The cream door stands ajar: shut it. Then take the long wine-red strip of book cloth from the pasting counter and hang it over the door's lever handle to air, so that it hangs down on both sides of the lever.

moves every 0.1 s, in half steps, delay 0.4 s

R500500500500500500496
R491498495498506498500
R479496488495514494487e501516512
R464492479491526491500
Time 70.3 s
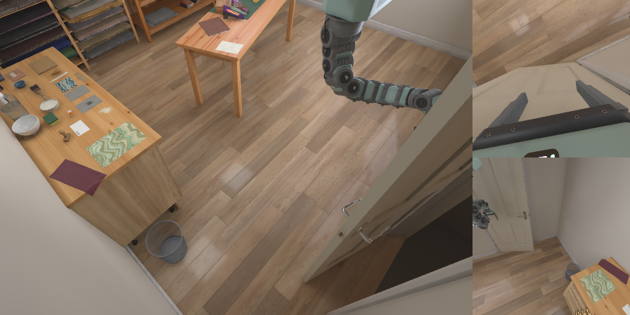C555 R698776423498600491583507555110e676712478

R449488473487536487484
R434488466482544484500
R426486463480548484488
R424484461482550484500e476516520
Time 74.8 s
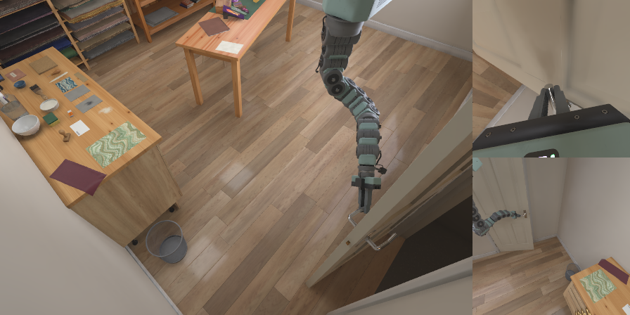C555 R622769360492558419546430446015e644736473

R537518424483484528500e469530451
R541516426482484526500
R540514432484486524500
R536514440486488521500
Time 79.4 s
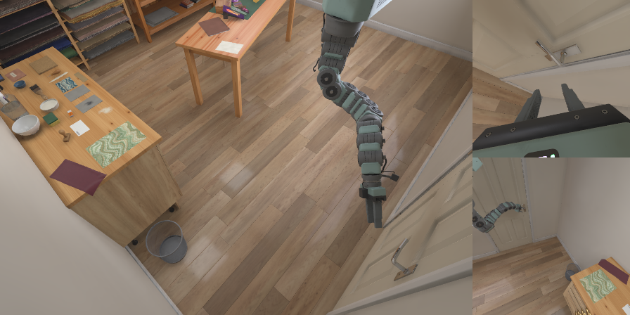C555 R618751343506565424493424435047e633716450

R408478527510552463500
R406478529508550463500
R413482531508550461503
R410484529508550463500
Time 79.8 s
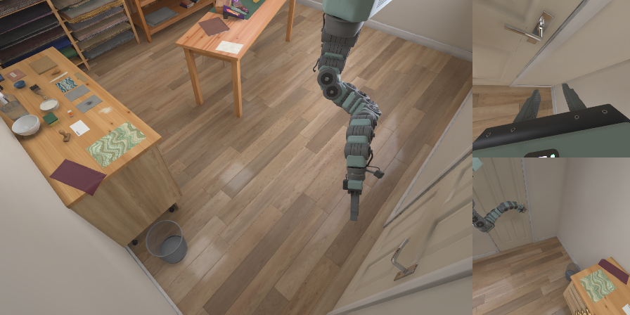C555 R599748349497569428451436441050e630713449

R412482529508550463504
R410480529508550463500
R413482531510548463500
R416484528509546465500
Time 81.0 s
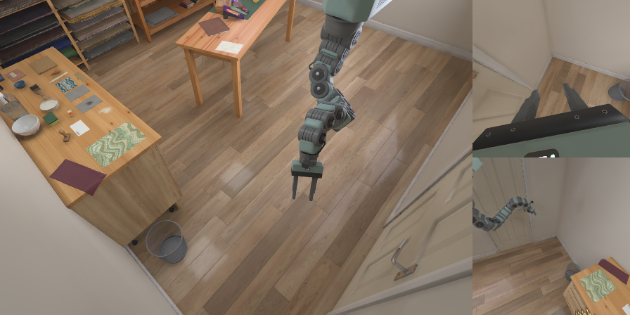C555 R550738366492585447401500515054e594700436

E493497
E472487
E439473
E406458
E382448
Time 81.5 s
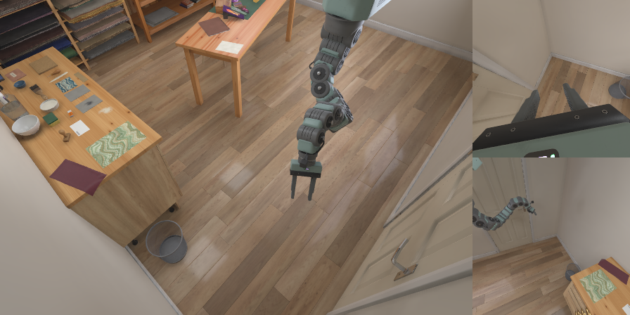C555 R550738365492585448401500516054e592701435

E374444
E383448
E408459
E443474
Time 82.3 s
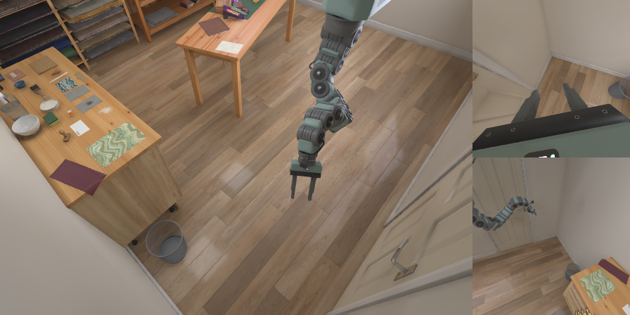C555 R550738365492585448401500516054e592701435

hold
hold
hold
B502502498
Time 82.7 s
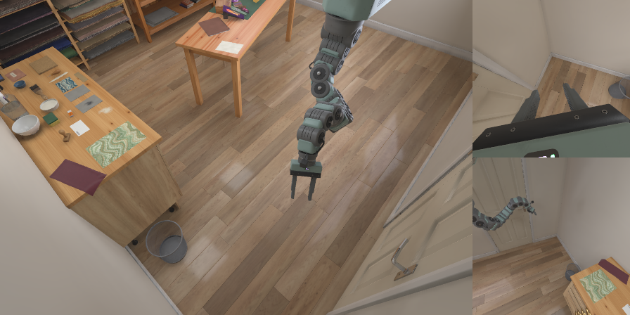C555 R550738365492585448401500516054e592701435

B505505494
B509509489
B512512484
B515516480
B519519476
B523523472
B526526467
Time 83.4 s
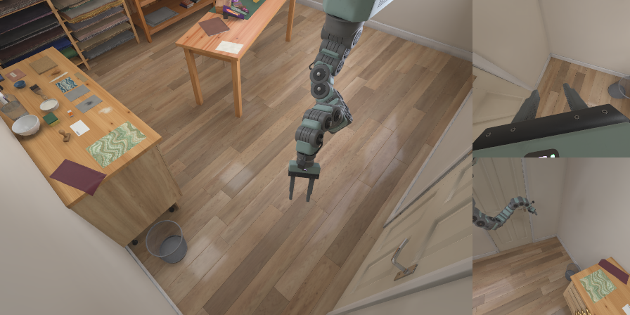C555 R547738364491585448402500517054e591701433

B529529463
B532531460
B535534457
B538536453
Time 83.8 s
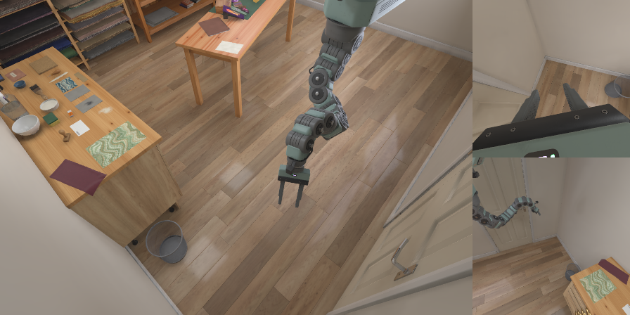C555 R535738358487585449403500524054e583701424

B541539450
B543541447
B545543445
B547544442
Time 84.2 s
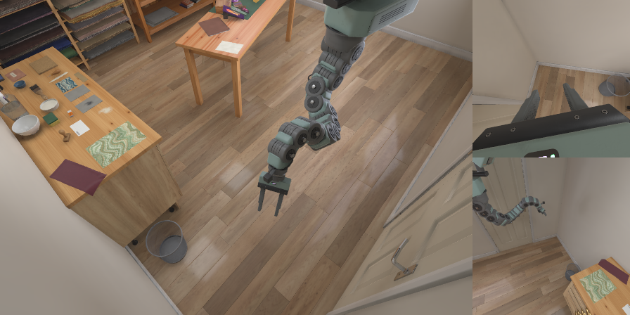C555 R513738351481585451407500536054e569701410

B549546440
B550547438
B552548437
B553549436
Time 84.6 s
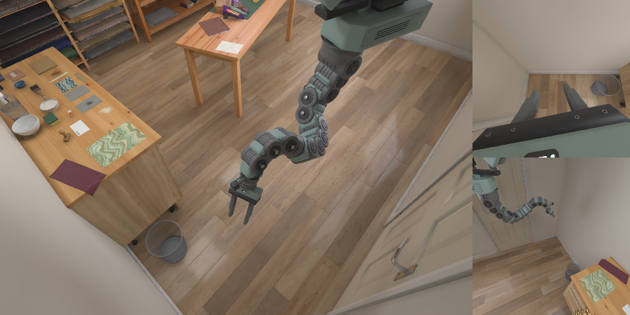C555 R483738345474585454414500550054e548701394

B554550435
B554550434
B554550433
B554550433
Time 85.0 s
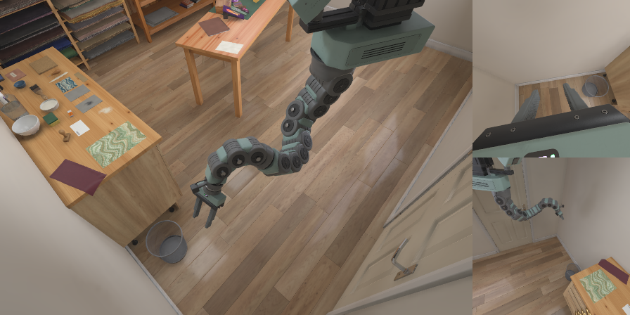C555 R448738344465585460425500566054e520701381

B554550434
B553550435
B552549436
B552548437
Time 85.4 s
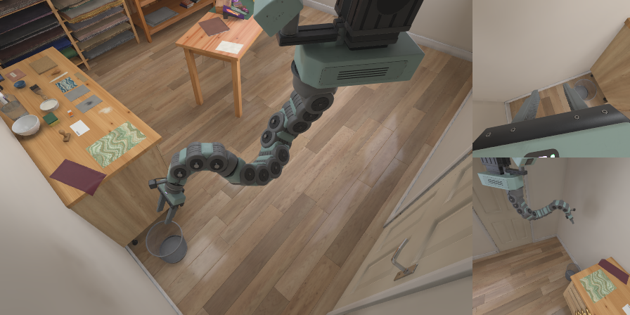C555 R410738350458585468439500579054e489701372

B551547439
B548546441
B546544443
B545542445
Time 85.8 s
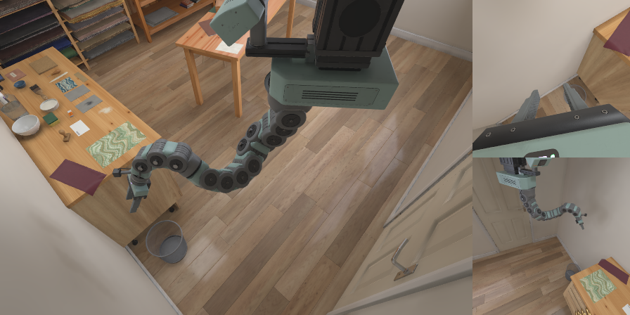C555 R375738364453585477456500590054e456701370

B543540448
B540538451
B537536454
B534533457
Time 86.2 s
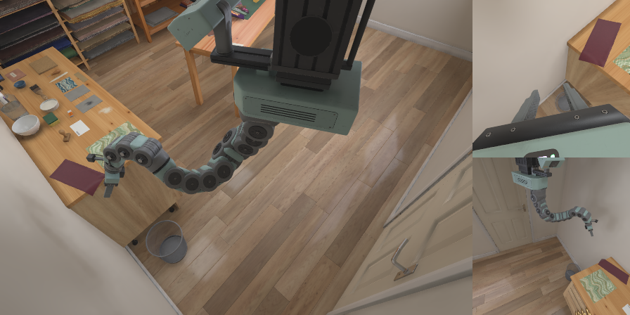C555 R345738383449585486473500596054e426701373

B531530460
B528528464
B525525469
B522522473
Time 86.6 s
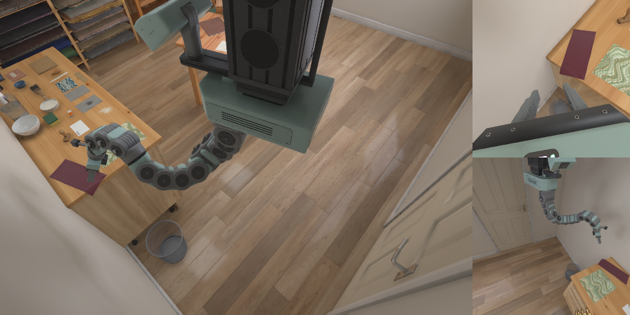C555 R324738402447585494488500599054e402701380

B518518477
B515515481
B511511485
B508508490
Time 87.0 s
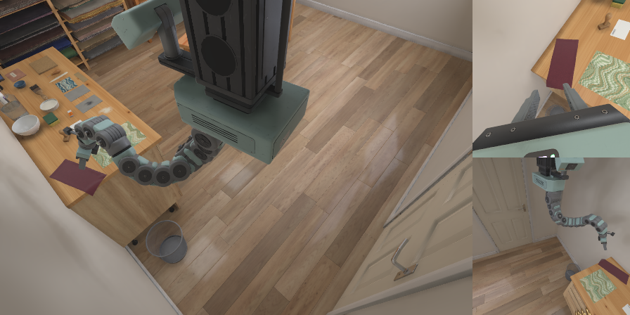C555 R310738418447585499500500600054e386701388

B504505495
hold
hold
hold
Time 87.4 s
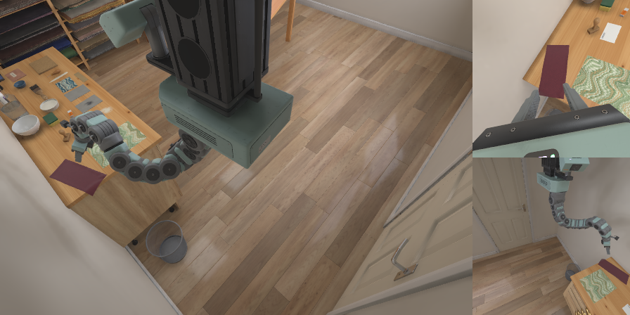C555 R303737428447585503506500600054e377701393

hold
R497522497
R491546495500498500500
R488570492500496497500
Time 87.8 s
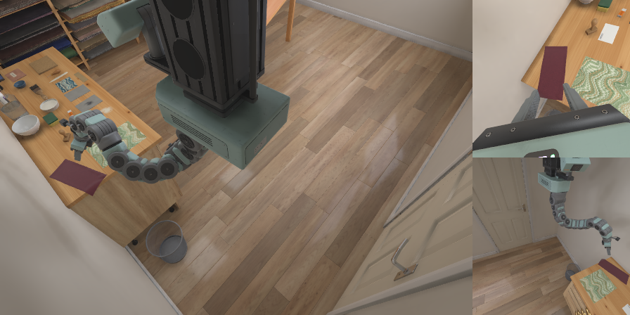C555 R303738429447585503507500600054e376701393

R483582492
R485592489499498499500
R484594488500496500500
R483590492501496499500e510554510
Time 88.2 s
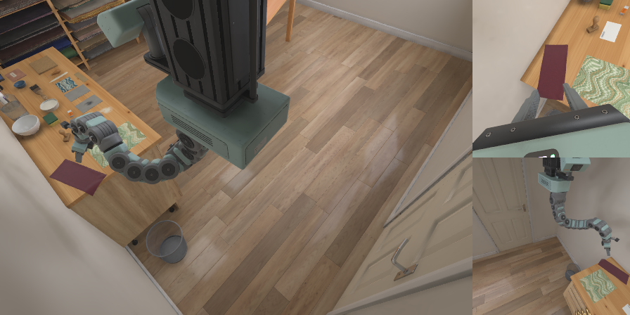C555 R302742428448585503506500600054e376704393

R484588491
R488572492500498500500
R493554493
R496526499
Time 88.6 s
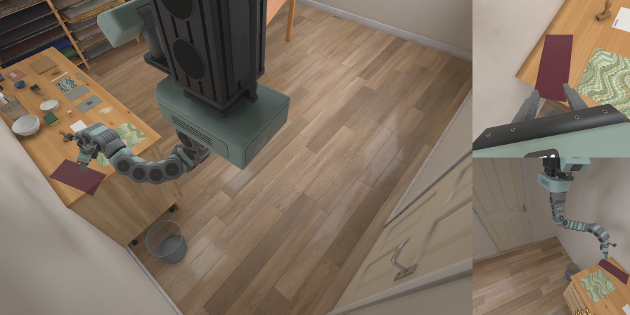C555 R298761426449586501504500600054e378713395

hold
hold
hold
R489518500
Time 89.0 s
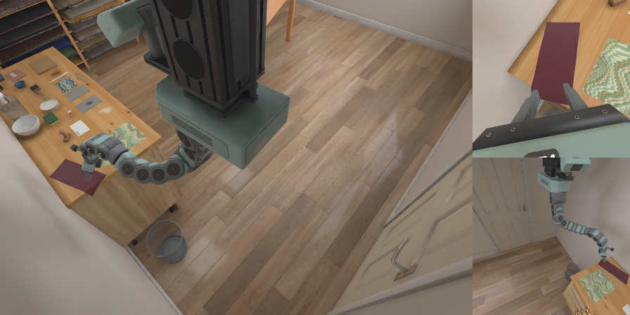C555 R296776424451587501502500600054e380721397

R479540499500498500500
R475554501
R475552501
R482544499
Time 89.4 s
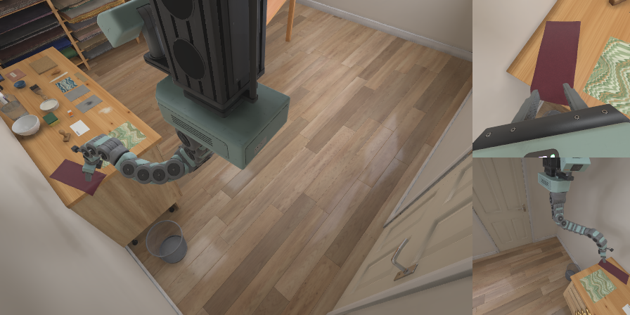C555 R296777425450587501502500600054e380722397

R491534497
R497522500
R500518500500500500491
R500510500
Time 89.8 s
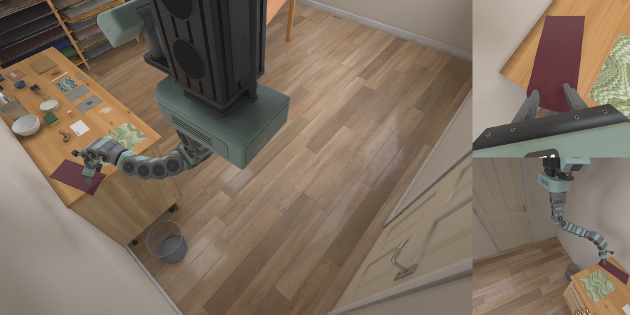C555 R290786425450587501501500600054e378725403

R500504500499500501490
R501504499500500503500
R501504499500500503490
R501504496499500501490
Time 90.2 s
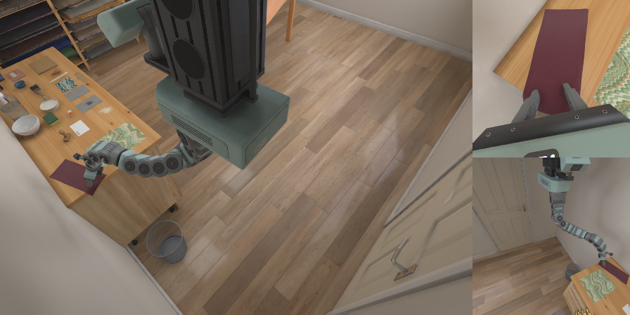C555 R289792425450587501501500600054e378727405

R501504499500500500490
R501504499501498501490
R501504499500498503490
R503504500499500501490
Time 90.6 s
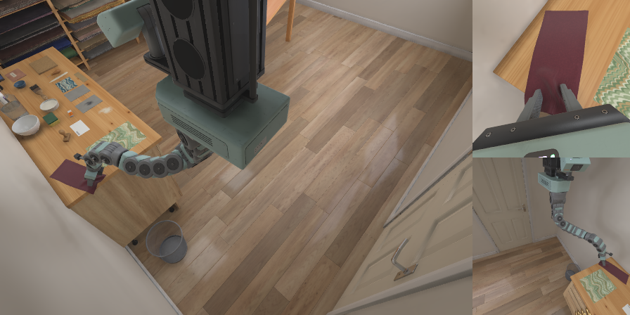C555 R289792425449586501501500600042e379728405

R503504500500500500490
R501504499500500500493
R501504499500500500494
hold
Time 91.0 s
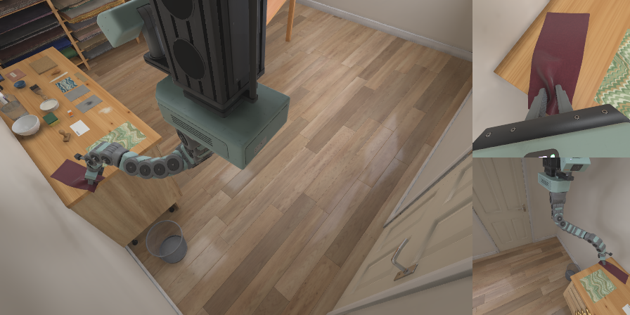C555 R289792425447585500500500600022e380728404

R501504501500500500495
hold
hold
hold
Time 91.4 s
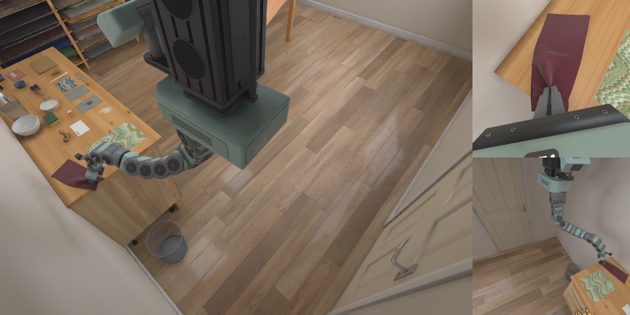C555 R289792425447585500501500600004e380728404

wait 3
R502480504
R502452507
R499428510
R499422507
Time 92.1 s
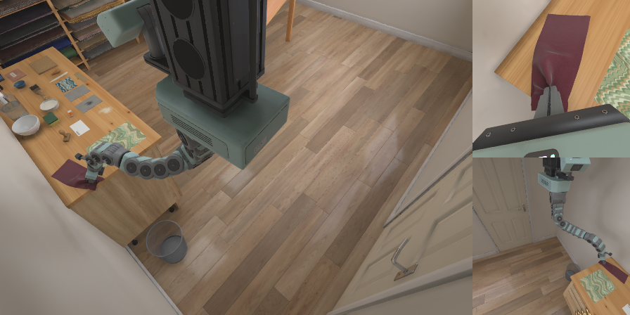C555 R289792425447585500501500600002e380729404

R500420506
R504416507500500500500e487462491
R507412504e487466488
R508408497500500503500e487464482
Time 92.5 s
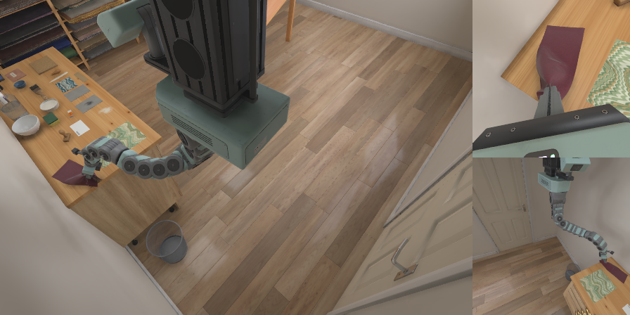C555 R290781426447585500501500600002e379724403

R511404494500500503500e492456476
R517400491500502506500
R519402488
R521400487500500506500
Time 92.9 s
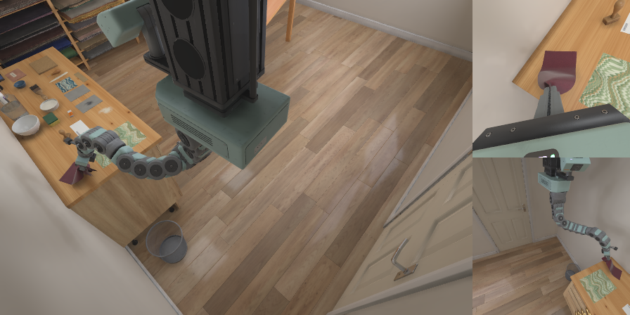C555 R291763428446584500501500600002e377716401

R522398485500500506500
R522404485500502506500
R517418488e489458482
R512438490500500503500e490472490
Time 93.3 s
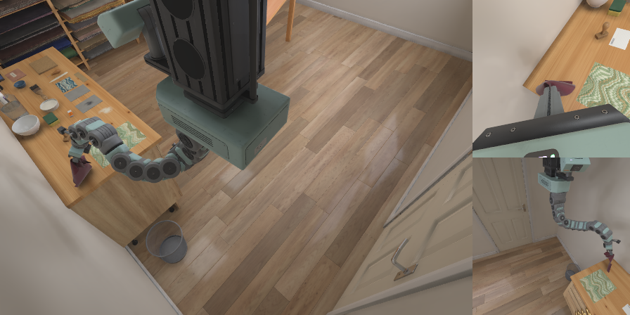C555 R294743426442582501502500600002e376707395

R508466494
hold
hold
hold
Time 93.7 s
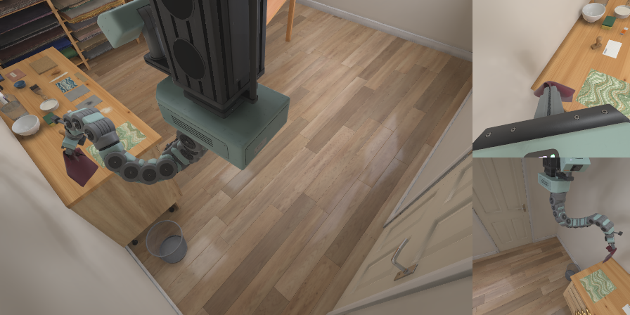C555 R298724423439579502503500600002e376696389

hold
hold
hold
hold
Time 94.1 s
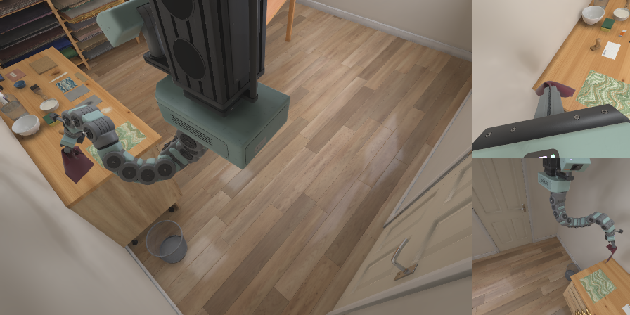C555 R299722422439579501502500600002e375694389

hold
hold
hold
hold
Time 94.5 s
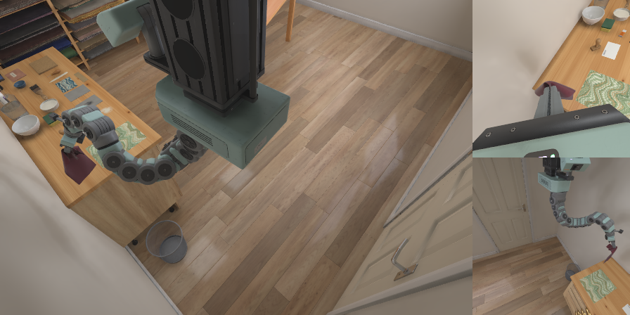C555 R299722422439579501502500600002e375694389

hold
hold
hold
hold
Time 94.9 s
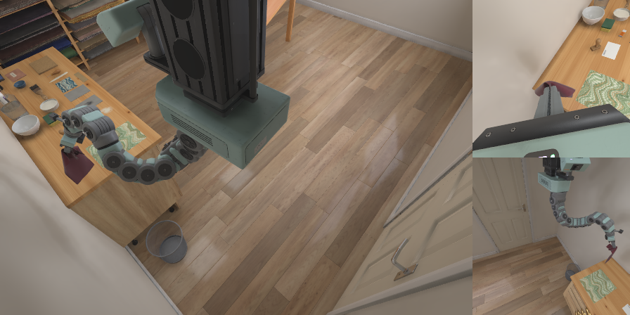C555 R299722422439579501502500600002e375694389

hold
E504501
E521502
E549503
E581505
E611506
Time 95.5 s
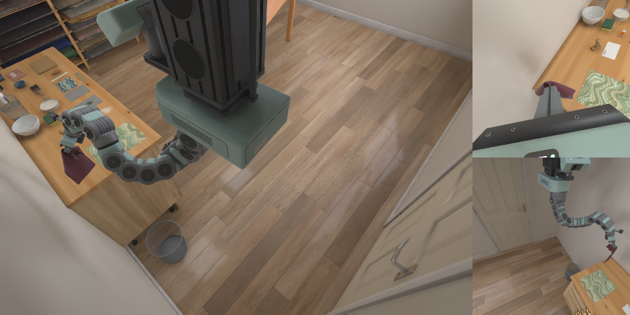C555 R299722422439579501502500600002e375694389

E635508
E649509
E654509
E647508
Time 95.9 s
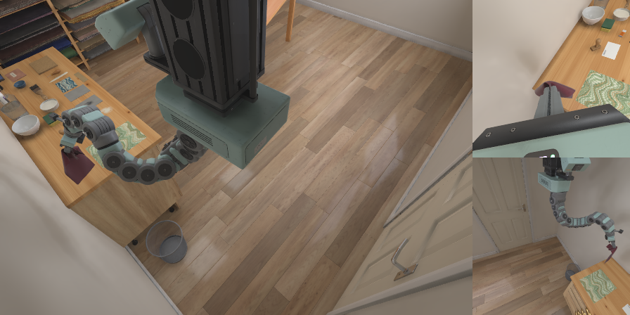C555 R299722422439579501502500600002e375694389

E631507
E606506
E574505
hold
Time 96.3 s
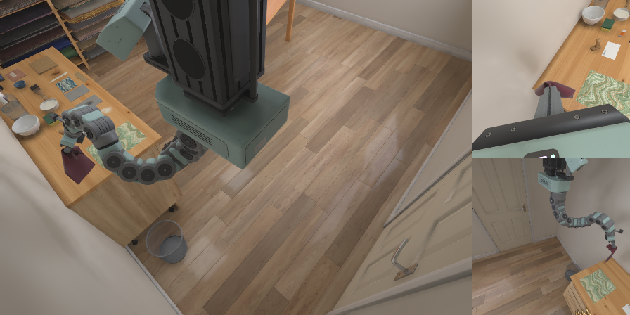C555 R299722422439579501502500600002e375694389

hold
hold
hold
hold
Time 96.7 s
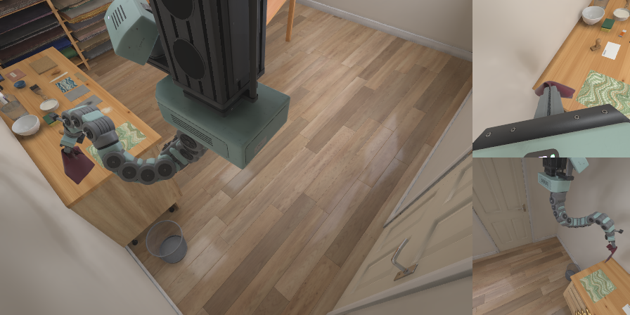C555 R299722422439579501502500600002e375694389

hold
hold
B499499501
B498497505
B495493512
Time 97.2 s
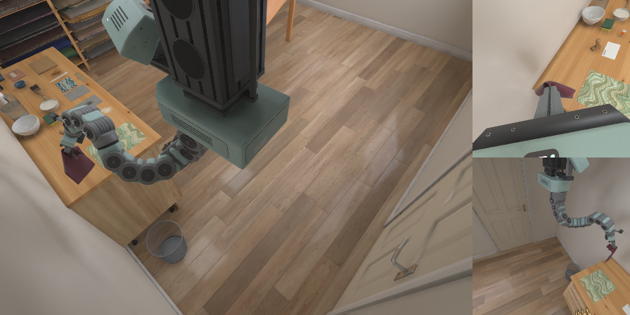C555 R299722422439579501502500600002e375694389

B491488520
B488484528
B485480535
B482476541
B480471547
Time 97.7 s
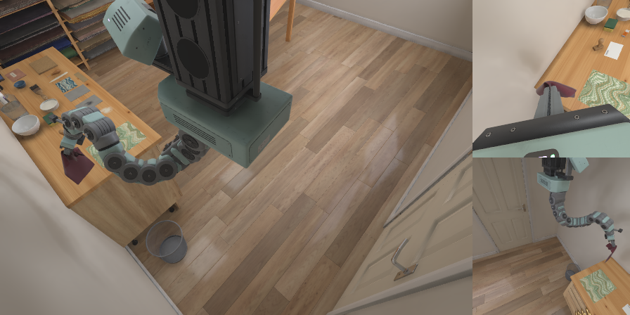C555 R300722419439579500500500600002e376694388

B478468554
B476465559
B473462564
B472459568
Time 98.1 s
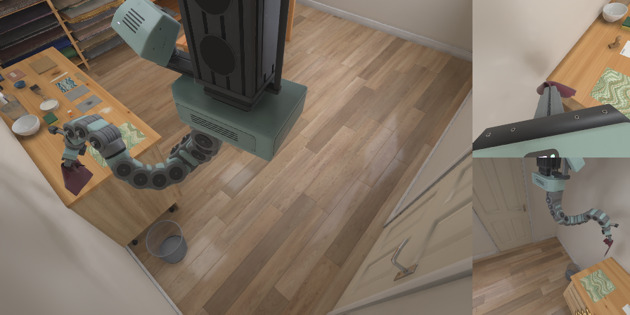C555 R308722401439579493489500599002e386694379

B471456573
B469454576
R500500500 B468452579
B468451581
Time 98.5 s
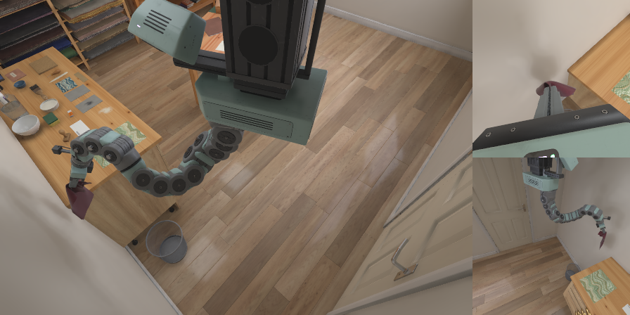C555 R324722374441579482471500596002e404694368

B467450582
R500500500498498501500 B467450583
B467450583
B467450582
